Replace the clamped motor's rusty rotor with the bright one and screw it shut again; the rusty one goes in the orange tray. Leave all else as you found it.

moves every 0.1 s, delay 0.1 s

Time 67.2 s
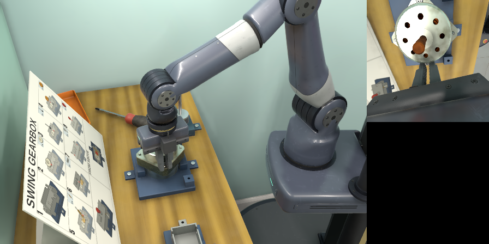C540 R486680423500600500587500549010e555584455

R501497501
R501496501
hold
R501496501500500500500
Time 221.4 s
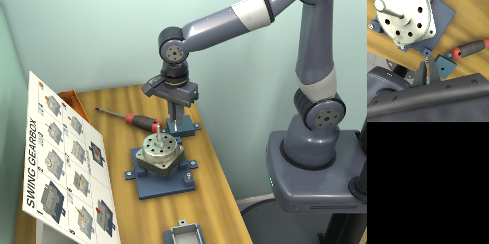C540 R492673460500600500414500551009e568579468

R492491496500486500500
R491495495500484500500
R490498494500483500500
R489499495500483500500
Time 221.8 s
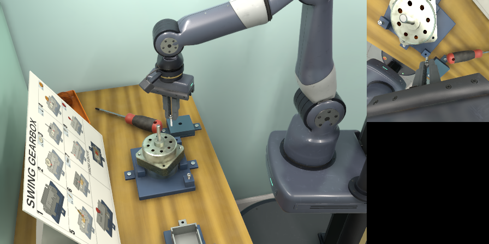C540 R488669458500600500406500533009e567579468

R490500495500483500500
R490500494500484500500
R490500494499484500500
R490500495499483500500
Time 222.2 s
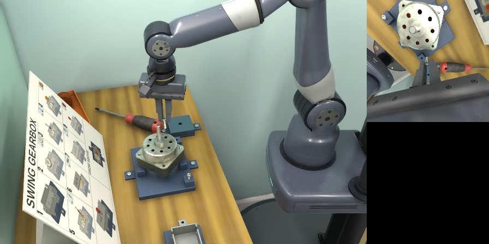C540 R484669456500600501400500508009e562580467

R491500495500484500500
R492500495500485500500
R494500497500489500500
R496500498500493501500
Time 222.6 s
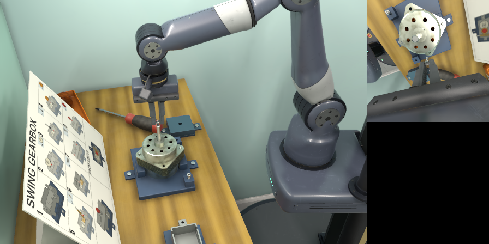C540 R480669453500600500401500484009e558582466

R498499499500496501500
hold
hold
hold
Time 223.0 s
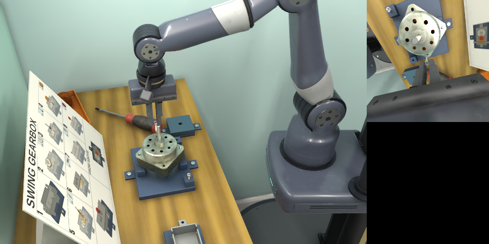C540 R478669452500600500403500477009e557582465

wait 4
R501501501
R501503501
R501505501
R500506500
R500506500
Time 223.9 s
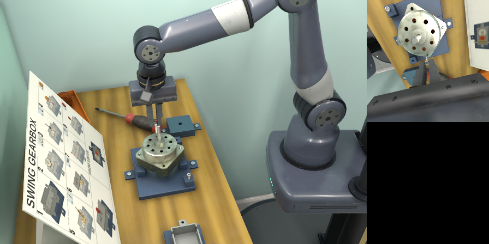C540 R478671453500600500403500477009e557582465

R501505500
R501505501
R501505501
R501505501
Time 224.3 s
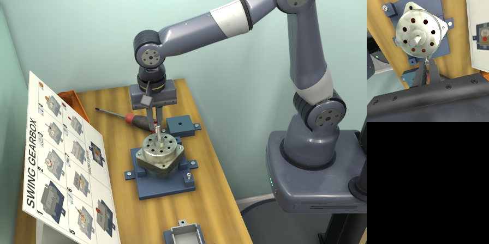C540 R478673452500600500403500477009e556583465

R500505500
R500505500
R501499501
hold
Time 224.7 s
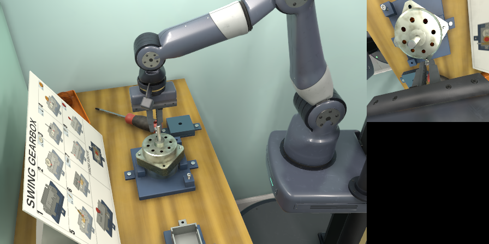C540 R478674452500600500403500477009e555583465

hold
R500500500
hold
hold
hold
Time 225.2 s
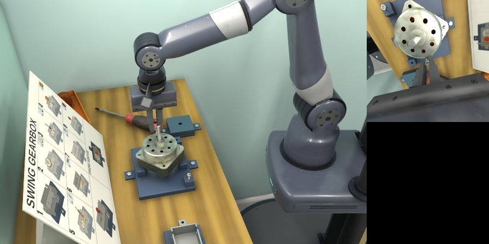C540 R478674452500600500403500477009e556583465

hold
R501498500
R501497500
hold
R500500500
R500503500
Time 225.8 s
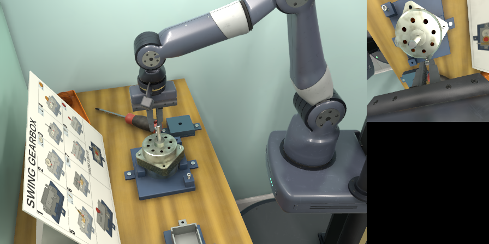C540 R478674452500600500403500477009e556583465

R501504500
R501504501
R501504501
R501505501
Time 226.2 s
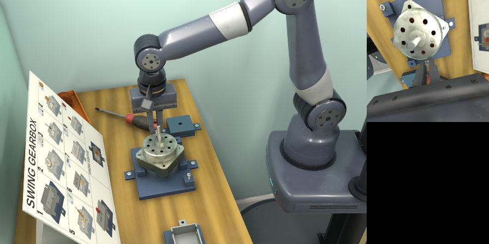C540 R478676452500600500403500477009e555583465

R501505500
R500505500
R500505501
R501505501
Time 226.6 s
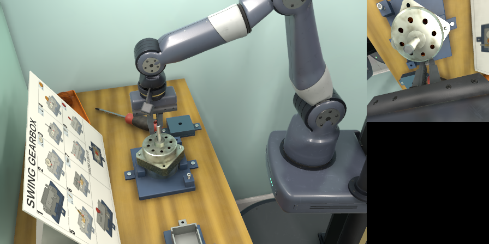C540 R478678452500600500403500477009e554583465

R501505501
R501505500
R500504500
R500502500
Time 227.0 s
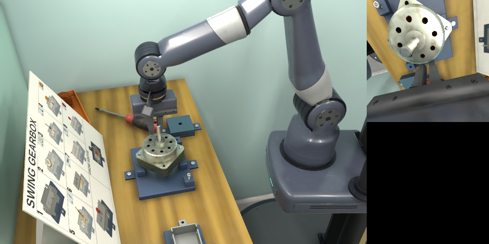C540 R478680452500600500403500477009e554584465

R500499500
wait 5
R500499501
R501499501500502500500
R501499501500514500500
R502499501500528500500
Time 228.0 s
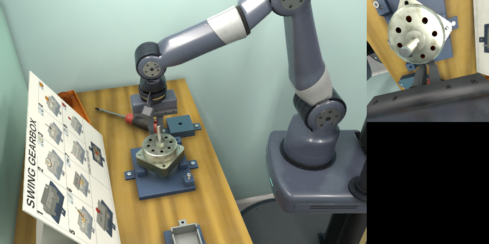C540 R478680452500600500402500478009e553584465

R502499501500534500500
R502499501500530500510
R500499501500502500504
R499499501500470500500
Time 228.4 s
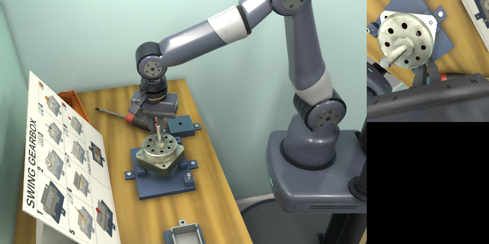C540 R479680452500600500402500521014e554583465

R499500500500455500500
R499500500500453500500
R499500500500453499500
R499499500500460499493
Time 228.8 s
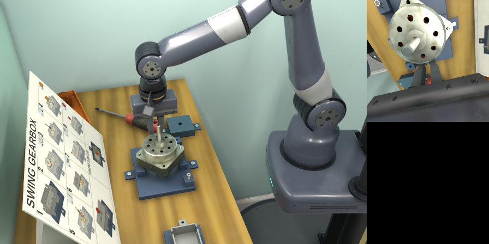C540 R478680452500600500406500467013e553584465

R500499500499493500500
R503499501500527501500
R503499501500543500500
R503499501500546500497
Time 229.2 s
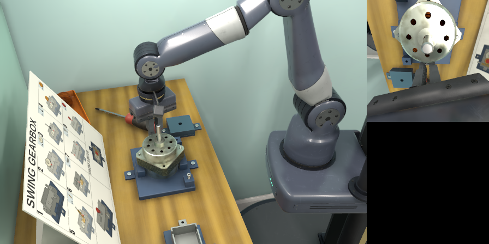C540 R478680452500600500411500455010e553584465

R503499501500547500497
R502499500500540500504
R501499500500508500500
R499499500500474500500
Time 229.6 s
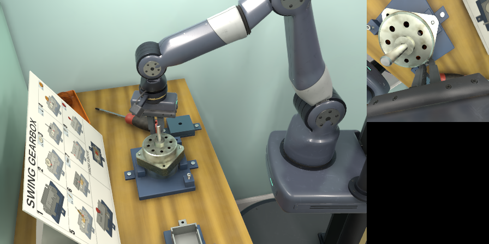C540 R479680452500600500402500518014e554584465

R499500501500457500500
R499500501500453500500
R499500500500454500500
R499499499500460500493
